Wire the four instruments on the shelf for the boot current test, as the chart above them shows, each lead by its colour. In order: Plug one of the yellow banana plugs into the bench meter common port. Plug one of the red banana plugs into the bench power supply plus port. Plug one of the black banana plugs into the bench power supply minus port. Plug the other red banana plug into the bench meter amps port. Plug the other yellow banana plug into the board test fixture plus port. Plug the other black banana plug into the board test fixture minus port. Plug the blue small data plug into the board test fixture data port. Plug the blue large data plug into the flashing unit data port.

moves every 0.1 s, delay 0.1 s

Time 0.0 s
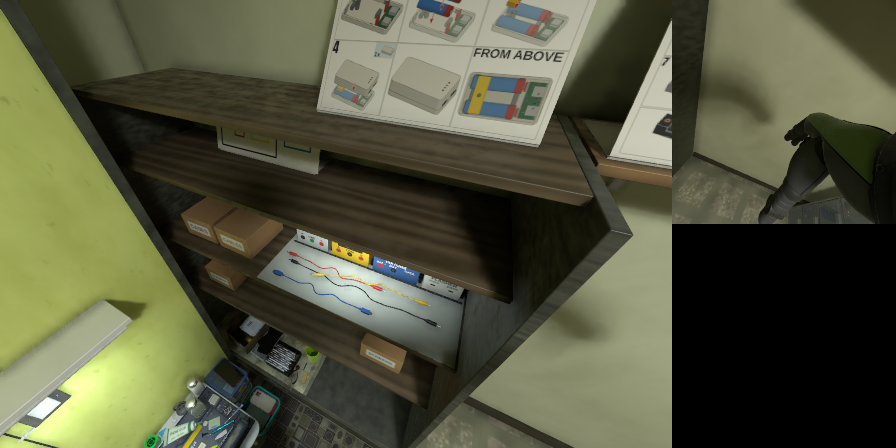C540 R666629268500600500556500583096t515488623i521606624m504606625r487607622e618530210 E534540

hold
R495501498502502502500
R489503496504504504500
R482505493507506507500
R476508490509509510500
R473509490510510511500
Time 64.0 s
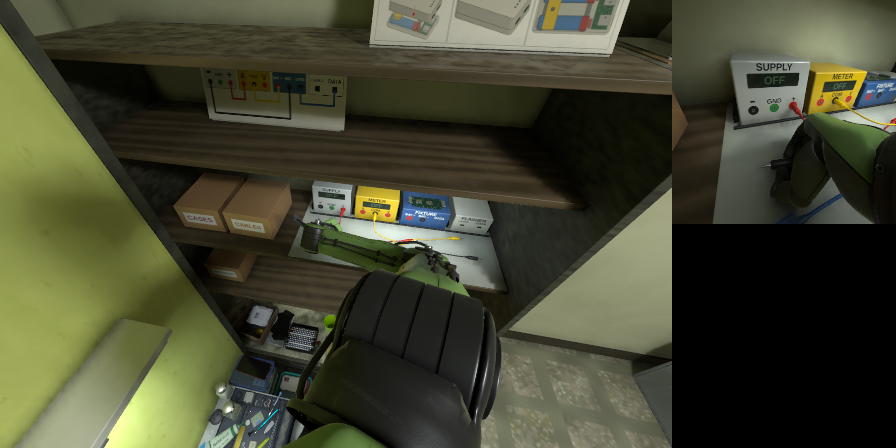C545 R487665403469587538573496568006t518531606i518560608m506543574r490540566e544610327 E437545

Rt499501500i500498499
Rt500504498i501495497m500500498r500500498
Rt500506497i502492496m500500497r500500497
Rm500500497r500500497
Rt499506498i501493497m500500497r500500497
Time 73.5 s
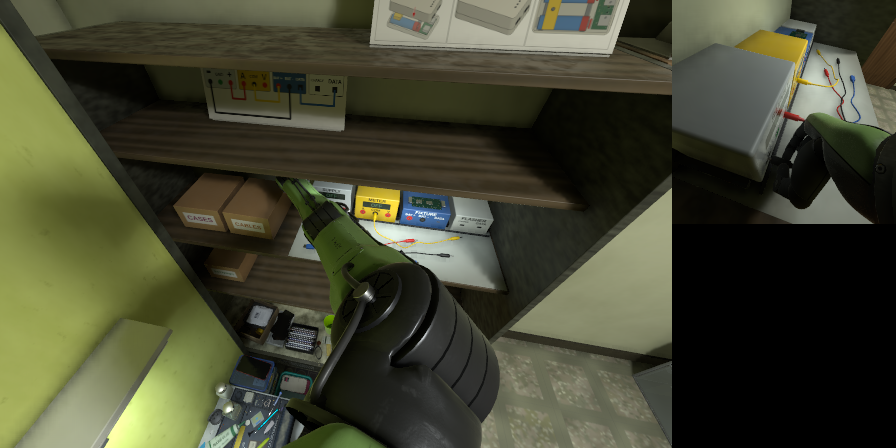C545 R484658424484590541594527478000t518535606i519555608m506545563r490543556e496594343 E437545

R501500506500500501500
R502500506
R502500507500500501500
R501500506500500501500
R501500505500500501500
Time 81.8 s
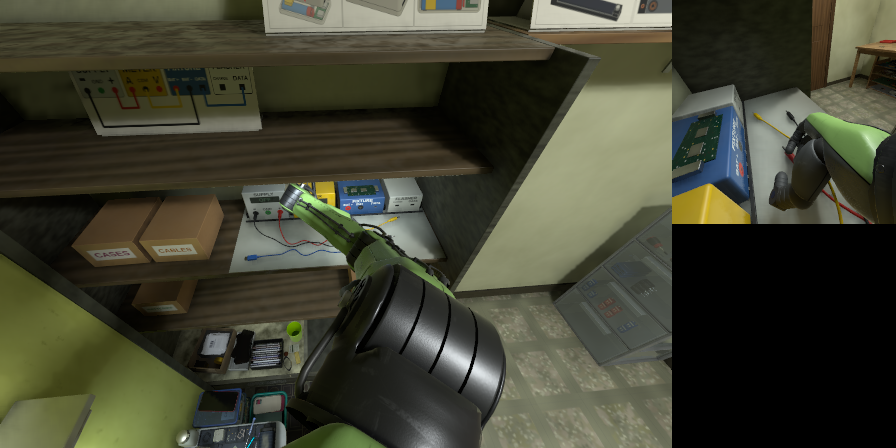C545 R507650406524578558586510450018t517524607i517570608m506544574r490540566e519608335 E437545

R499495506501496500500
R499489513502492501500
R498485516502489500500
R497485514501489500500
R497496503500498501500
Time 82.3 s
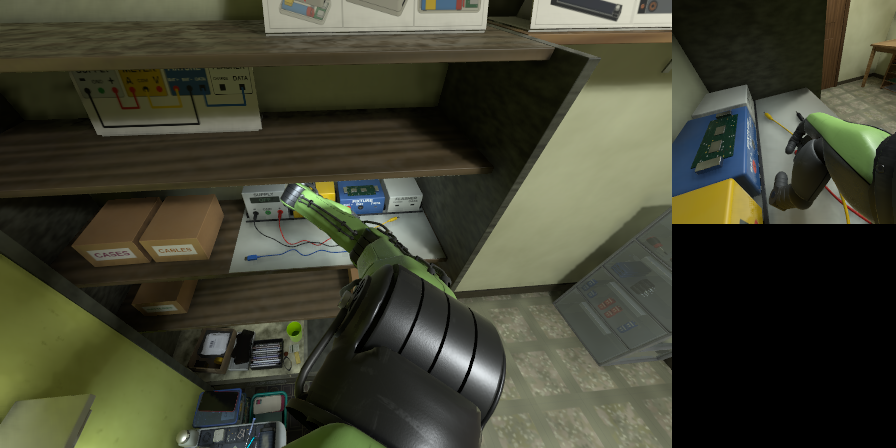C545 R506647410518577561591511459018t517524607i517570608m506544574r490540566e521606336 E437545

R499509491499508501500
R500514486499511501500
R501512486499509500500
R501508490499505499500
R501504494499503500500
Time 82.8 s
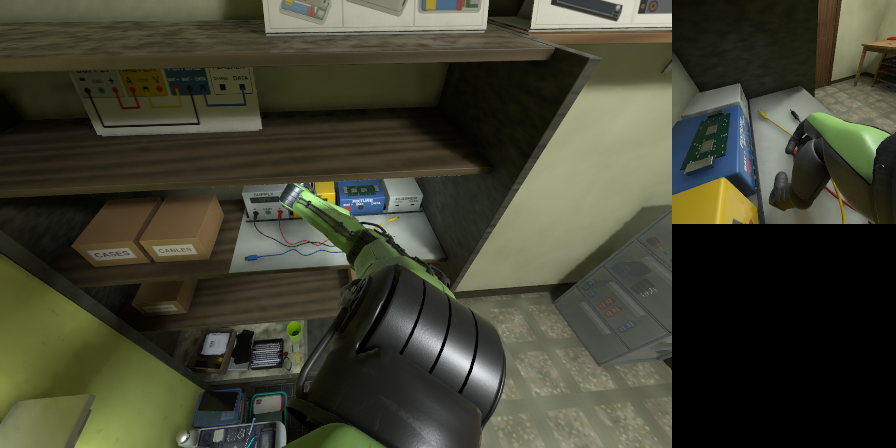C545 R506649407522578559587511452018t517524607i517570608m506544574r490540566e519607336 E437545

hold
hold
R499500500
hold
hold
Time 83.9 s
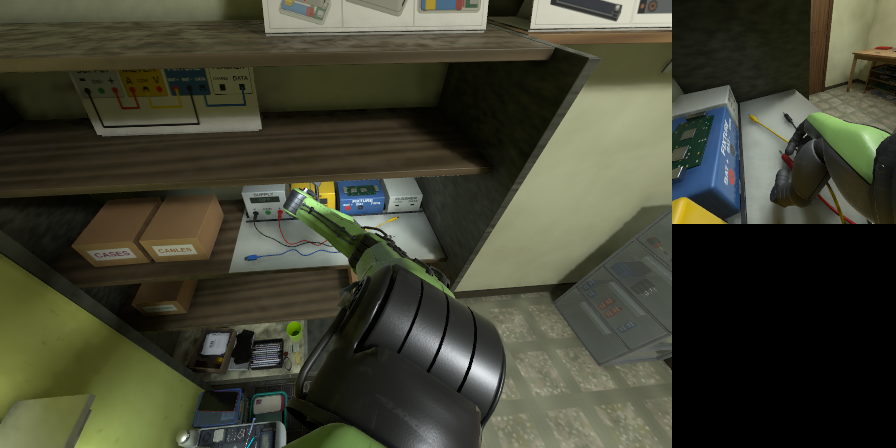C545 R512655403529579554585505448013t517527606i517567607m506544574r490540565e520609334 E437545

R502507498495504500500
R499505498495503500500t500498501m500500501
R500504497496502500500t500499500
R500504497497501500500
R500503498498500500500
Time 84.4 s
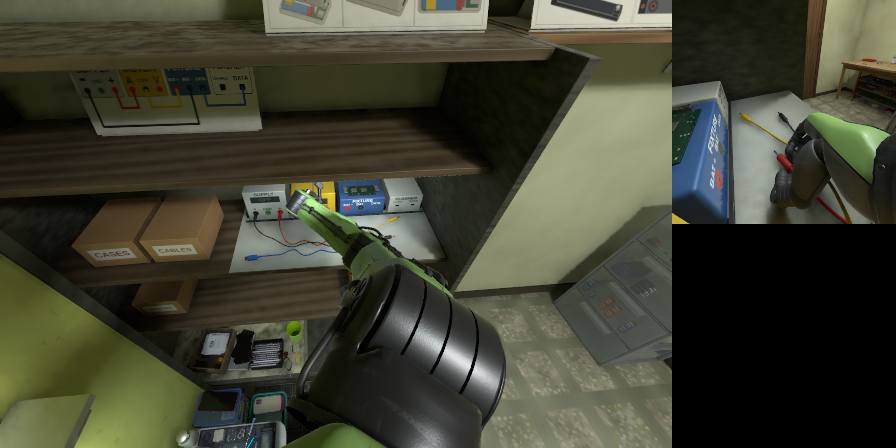C545 R513658402532583547583500444015t517526607i517568608m506544574r490540566e517609335 E437545

R500501499499500500500
hold
hold
Rt500504500i500495500
Rt500505500
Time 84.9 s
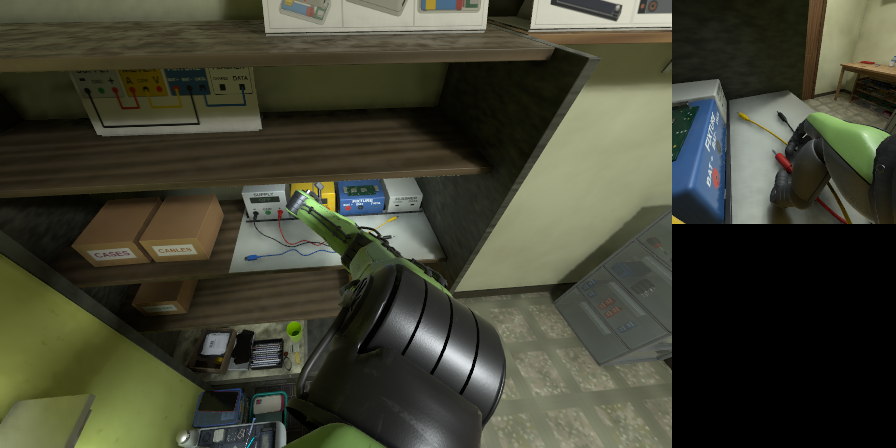C545 R513658401532583545583499444014t517526607i517568608m506544574r490540566e516609335 E437545

Ri500495500
hold
hold
Rt500499500
Rt501500499i501496499m500500499r500500499
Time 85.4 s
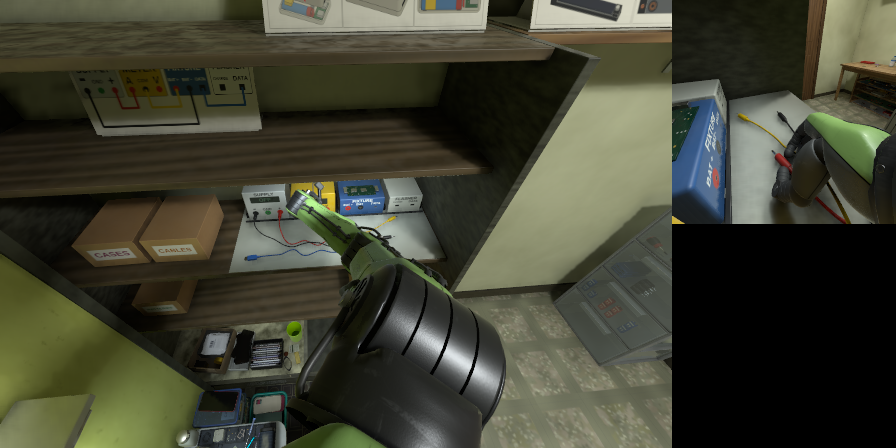C545 R513658401532583545583499443007t517531607i518563608m506544574r490540566e516609335 E437545

Rt500501500i500499500m500500501r500500501
R500500500t500502499i500497499m499500500r500500499
R500500501499499500500t500501500i500501500m500500501r500500501
R499500503499499501500i500501500
R498500504498498501500
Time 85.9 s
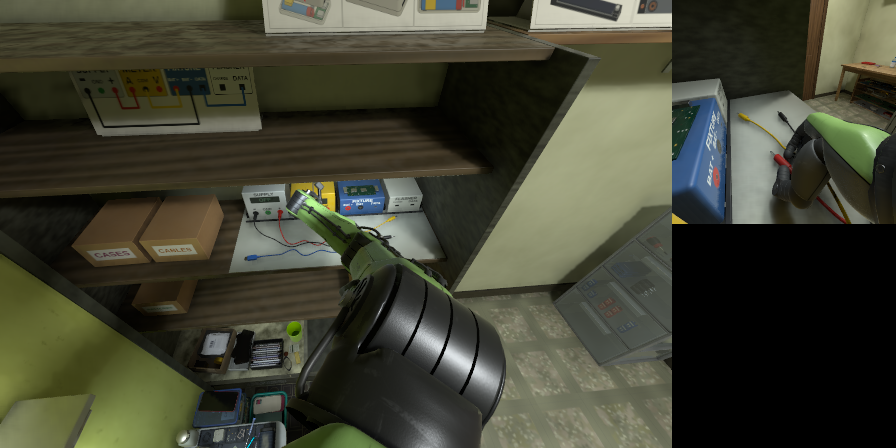C545 R513658402531584545583499444005t518532606i518561608m506543574r490540566e516609335 E437545

R498500505498498501500
R498499506498498502500
R498499506497498502500
R498500505498497501500
R498501504499497501500
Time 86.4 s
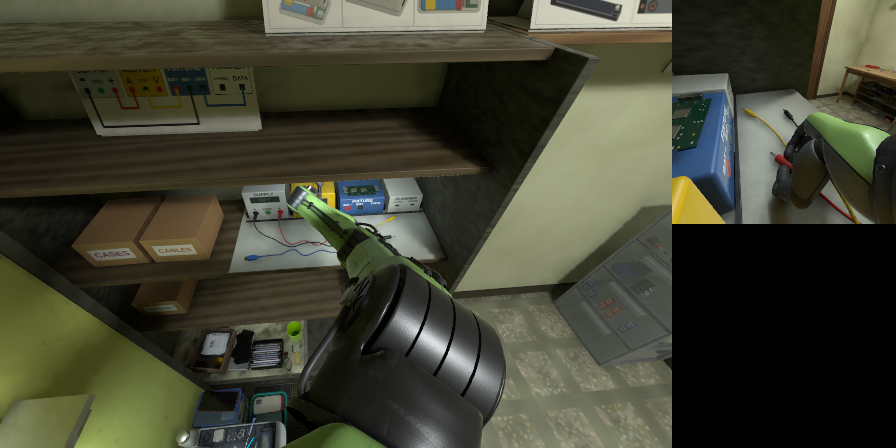C545 R512658405527587542585499448005t518532606i518562608m506544574r490540566e514607337 E437545

R499503502499499501500
R499504501
hold
hold
R500501500t500504500i501496500
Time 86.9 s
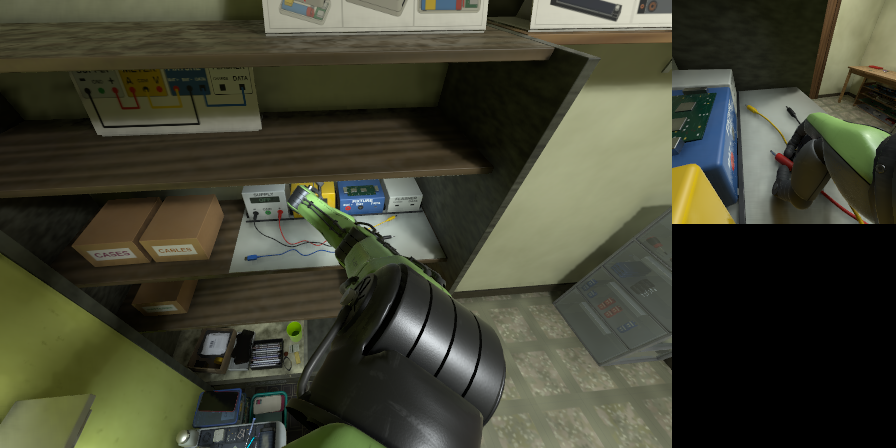C545 R511659405526587542586499449005t518532606i518562608m506544574r490540567e513606337 E437545

Rt500505500i501495500
hold
Rt500500499i500498499r500500499
Rt500503498i500496497m500500498r500500498
Rt501506497i501493496m500500497r500500497
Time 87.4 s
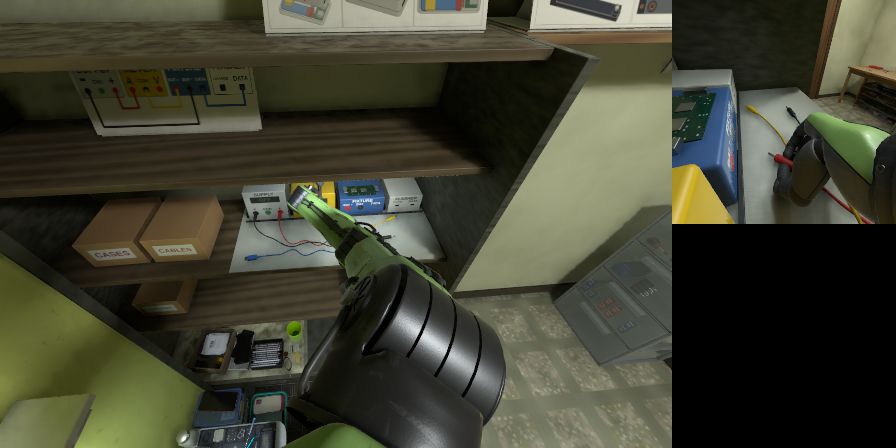C545 R511659405526587542586499449002t518535606i519559608m506544574r490540566e513606337 E437545

Rm500500497r500500497
Rm500500497r500500497
Rm500500497r500500497
Rt500503499i500495498m500500497r500500497
Rt500501500i500497499m500500497r500500497
Rt500502499i500496498m500500497r500501497
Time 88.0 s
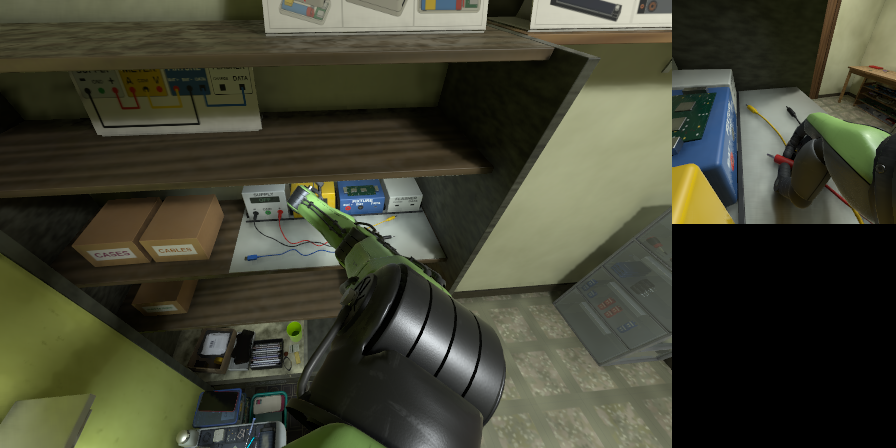C545 R511660405526587542586499449000t518536605i519558608m506544569r490540561e513606337 E437545

Rt501504499i501495498m500500497
Rt501506498i501494497m500500497r500501498
R499499500t501507497i501493496r500501498
R499496500t501508496i502492495m500501498
R500494500t501506497i501493496m500501498r500501499
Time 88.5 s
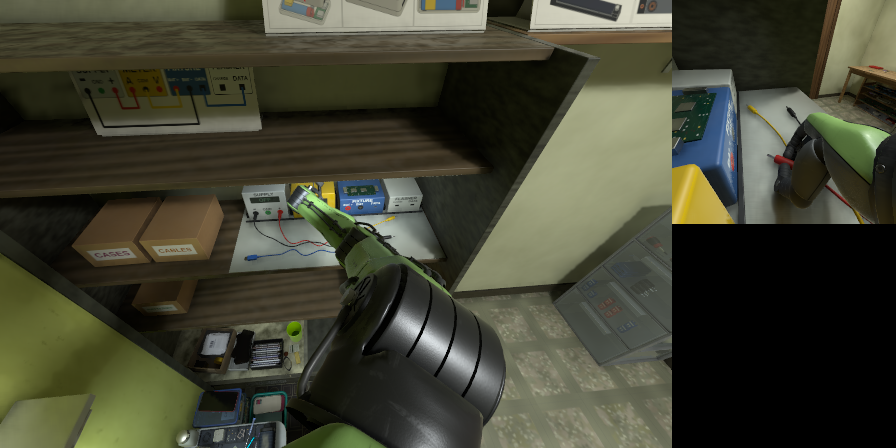C545 R511659405526587542586499449000t517536606i518558608m506544565r490542557e513606337 E437545

R501491500500500499500t501503499i501495498r500501499
R502484504502499499500i500496499r500501500
R504479508505498499500m500500501
R511478512509495497500t501503499i501496498r500500501
R517481512511491495500
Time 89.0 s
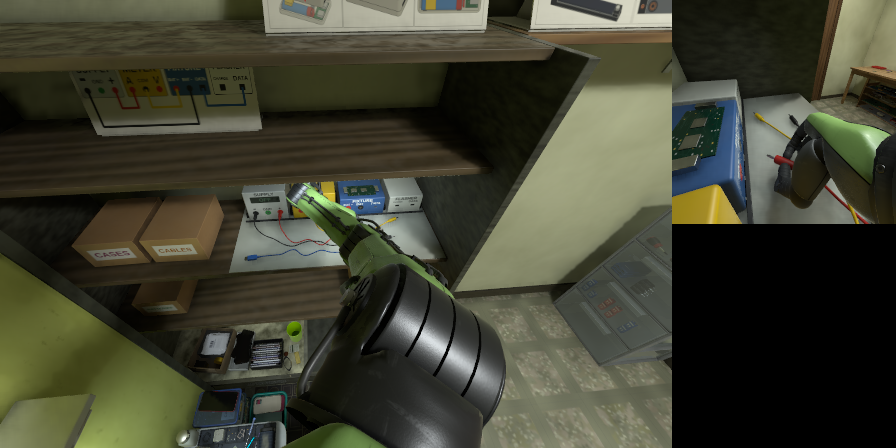C545 R512652407526585545587499450001t517536606i518558608m506545563r490543556e516605338 E437545

R520487507507488493500
R520493501501486491500
R519496498496487490500
R518499497492489489500
R520504493489493489500
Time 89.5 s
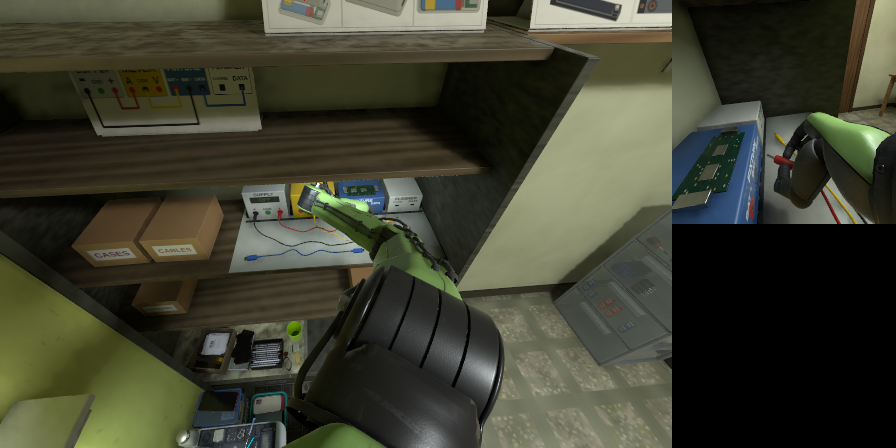C545 R522646411526578557595490470001t517536606i519558608m506545564r490543557e532604336 E437545

R522508487487497489500
R520509486489501491500
R515508488492502494500
R508505492496502497500
hold
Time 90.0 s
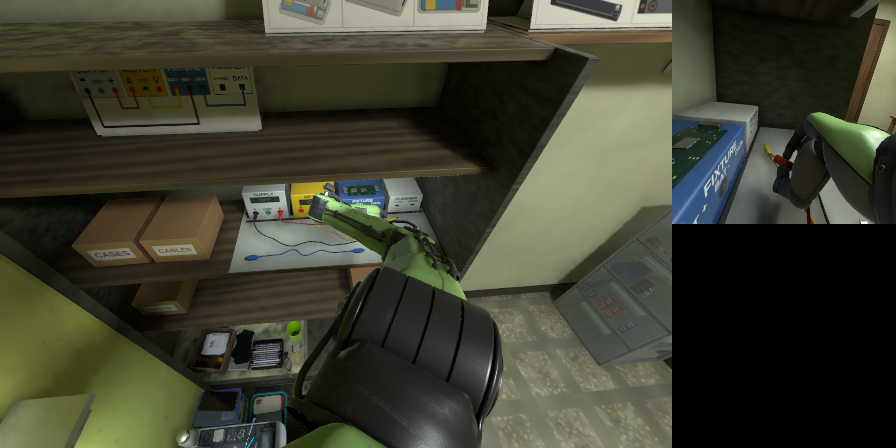C545 R533650404538583542593468479002t519535606i518558608m506545564r490543557e537604334 E437545

Rt499506497
R501500500t499507497i501495497
Ri501494497m500500499r500500499
Rt500508496i501493496
Rt500509496i501492496
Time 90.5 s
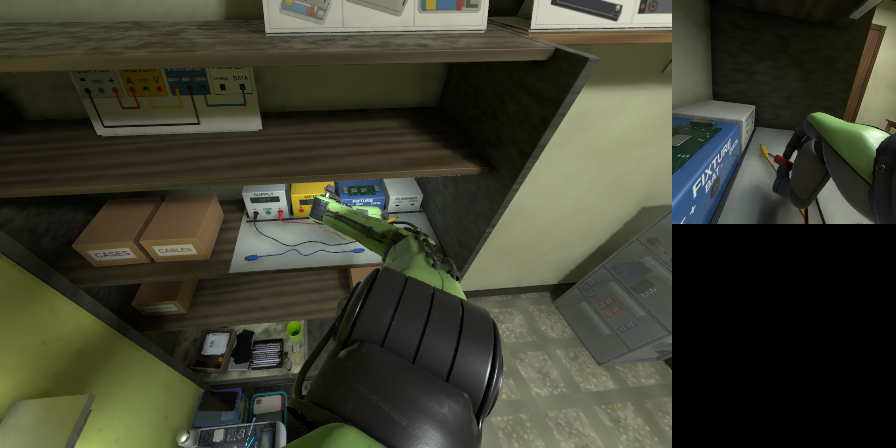C545 R533650404538583541592468478001t518535606i518558608m506545563r490543556e537604334 E437545

hold
R501500500 B500500505
B500500518
R500500500 B500500535
R498499500500499500500t500506497i501493496 B500500551
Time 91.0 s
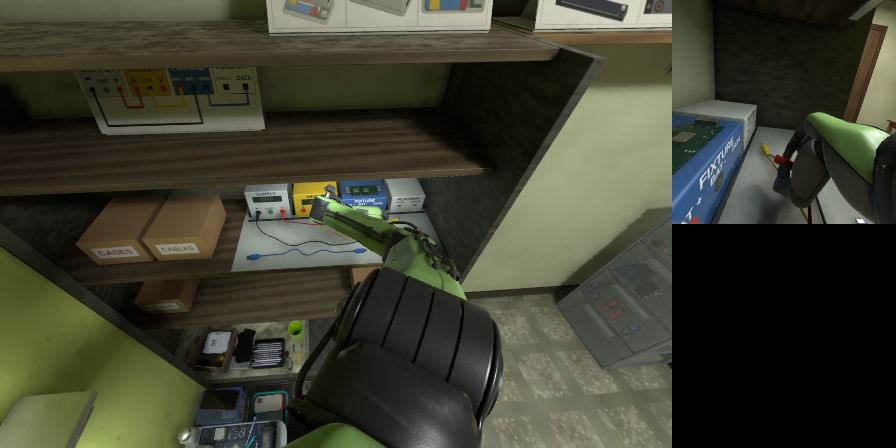C545 R533650404538583541592468478000t518536605i518558608m506545563r490543556e537604334 E437545

R497499499t500503499i501496497 B500500562
Ri501497498 B500500566
R499500499m500500501r500500501 B500500565
Rt501503499 B500500559
Ri500496498 B500500549
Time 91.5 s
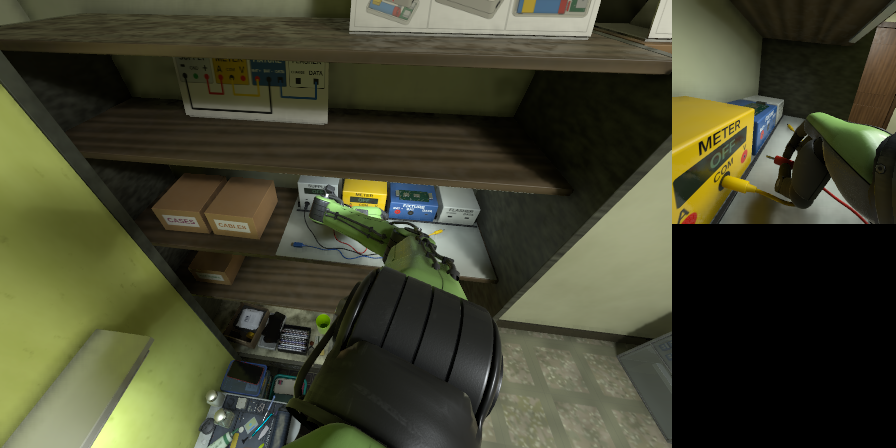C545 R533650404538583542592468479000t517536606i519558608m506545563r490543556e537604334 E437545

B500500534
R501500500 B500500517
hold
R502500500
hold
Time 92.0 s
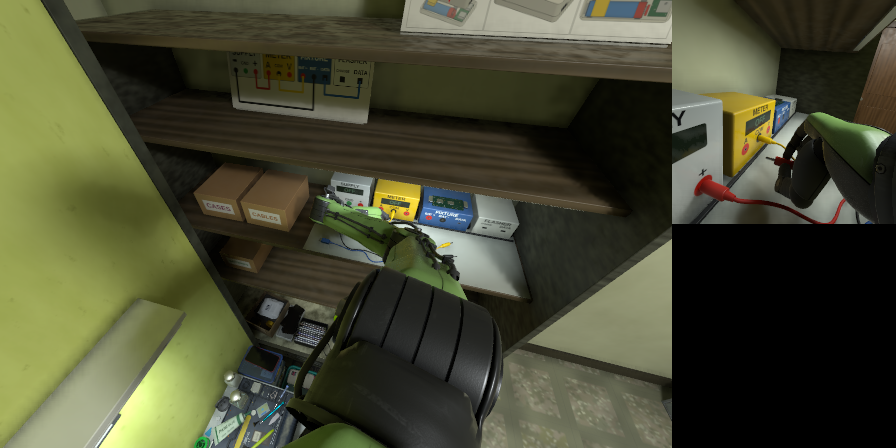C545 R533650404538583542592468479000t517536606i518558608m506545564r490543557e538604334 E437545

hold
hold
R499494506502498501500
R499490512504496501500
R501491511503496500500
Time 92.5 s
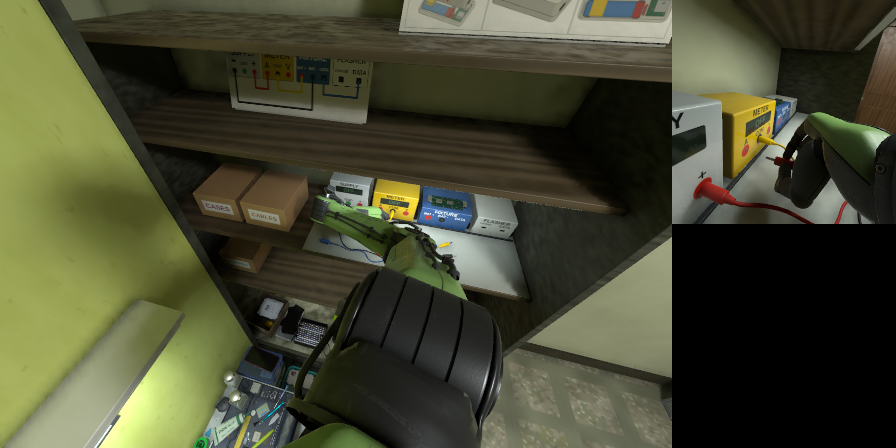C545 R533649405537582543593468480000t517536606i518558608m506545564r490543557e538604335 E437545

R503496504
R503503496499502499500
R503507489497505499500
R502507489497504499500
R502505493498503499500
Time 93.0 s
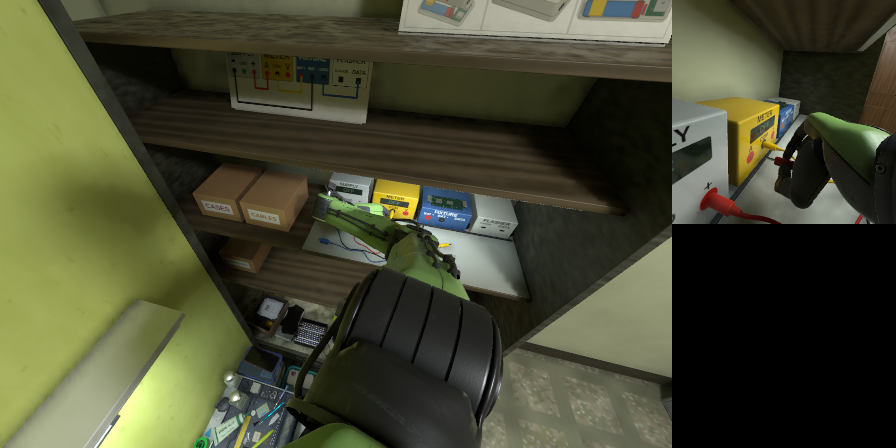C545 R534649406538582543592468480000t517536606i518558608m506545564r490543557e538603335 E437545

R501502496
R500501498
hold
hold
hold
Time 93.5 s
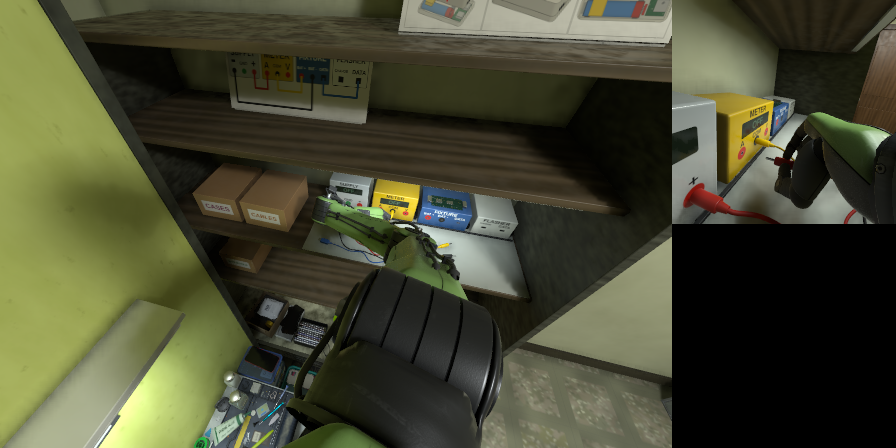C545 R535650403540582541592467478000t517536606i518558608m506545564r490543557e538604334 E437545

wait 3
R499499499
hold
hold
R500500500
hold
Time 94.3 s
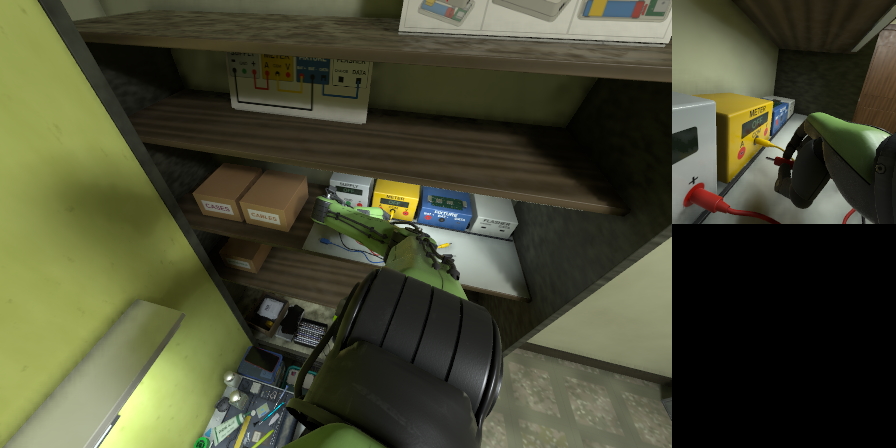C545 R535650403540582541592467478000t517536606i518558608m506545564r490543557e538604334 E437545

hold
R500500504499502501500
R501501508499503502500
R502502510500504503500
R503503512500505504500
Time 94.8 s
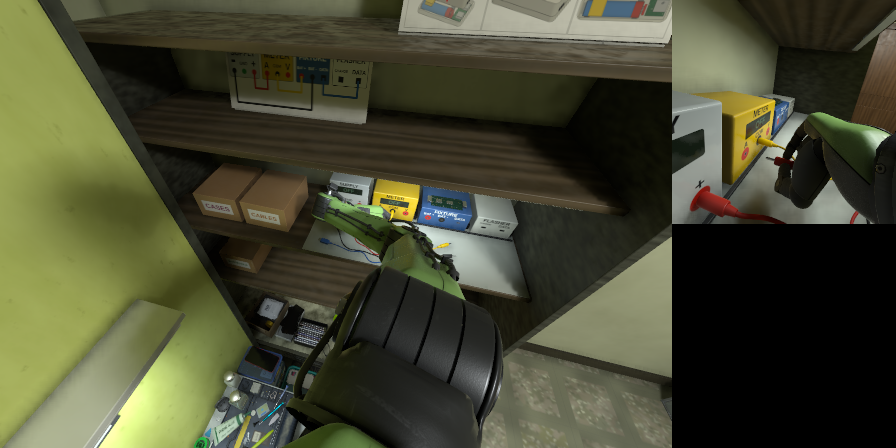C545 R535651406539583539592468475000t517536606i518558608m506545564r490543557e536604335 E437545

R503503512500505504500
R503502510499505504500
R503501510500503504500i501496498
R503500511501501503500
R503500510501500502500
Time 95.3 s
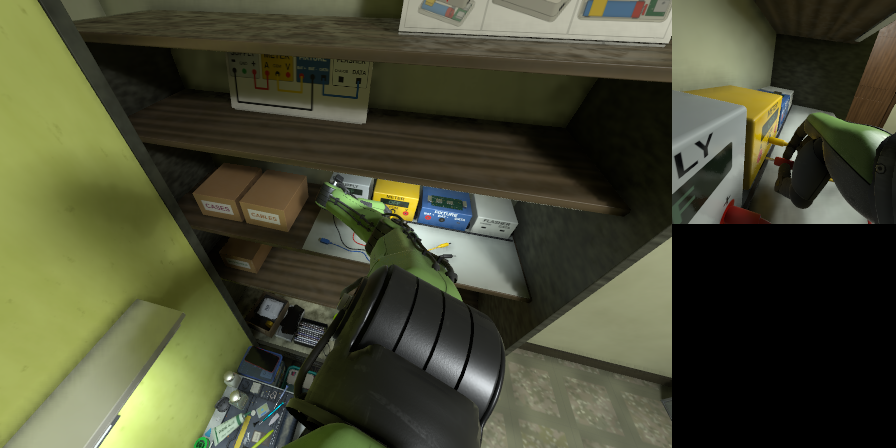C545 R537652412536586535591475468000t517536606i518558608m506545564r490543557e529602338 E437545

R502499507501500502500
R501499505
R501499504501499501500
Rt501504498
Rt502505498i501495498
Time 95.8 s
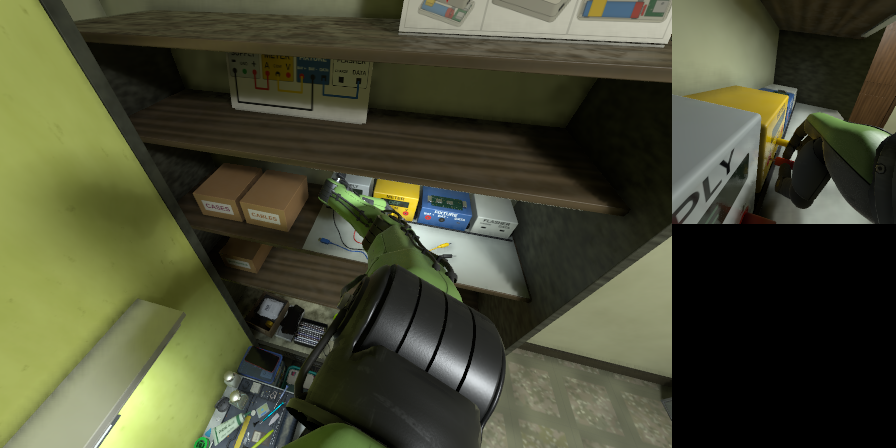C545 R538652415534587537592478468000t516536606i519558608m506545564r490543557e527601340 E437545

Rt502506498i501494497m500500499r500500499
Rt502506497
Rt502507497i501493496
R500500501t502510495i502490494
R501500502t503514492i503486491
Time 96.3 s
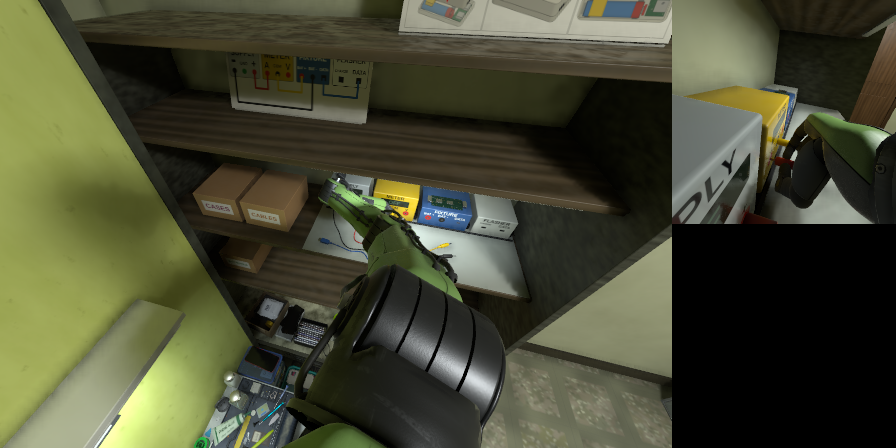C545 R538652415534587537592478468000t517536606i519558608m506545563r490543556e527601340 E437545

R501501503500500501500t503515492
R501500504
R502500505500500501500i503485491
R503500506500500502500
R503500506
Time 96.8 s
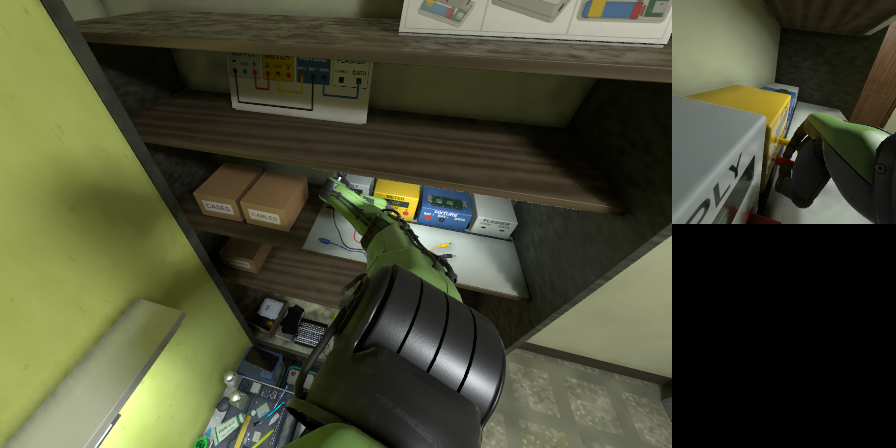C545 R538652417532587537593479468000t516537606i519558608m506545563r490543556e526600341 E437545

R502500507
R503501507501500501500
R503501508501500502500
R503501507
R503501507
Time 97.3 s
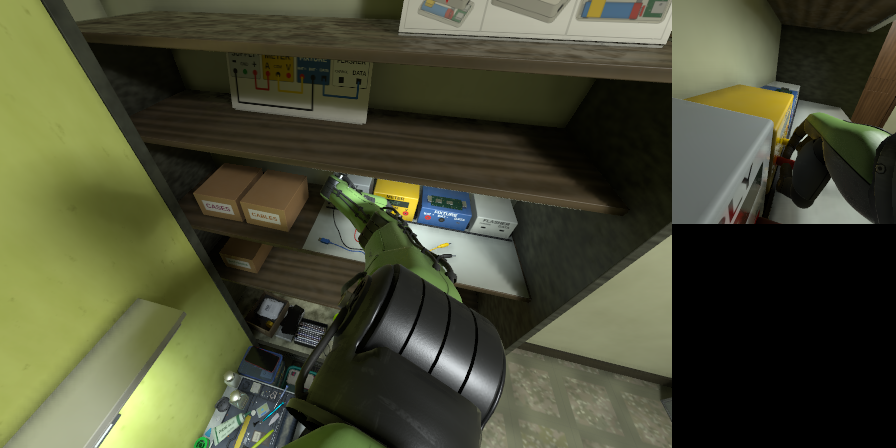C545 R538652418531588537593481468000t515537605i519558608m506545563r490543556e525599342 E437545

R503501508500500501500
hold
hold
R503501505
R502501503
R502501501500499499500
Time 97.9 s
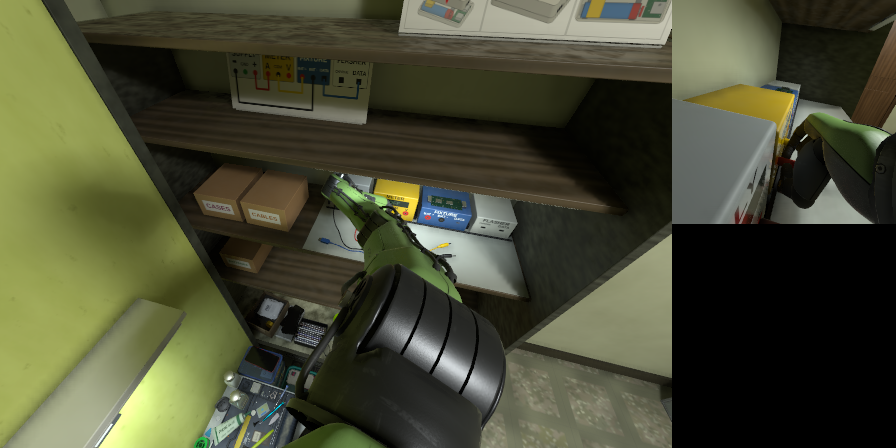C545 R538652419530588537593482467000t514537605i519558608m506545563r490543556e525599342 E437545

R501501499499499499500
R501501498499500499500
R500501498
hold
hold
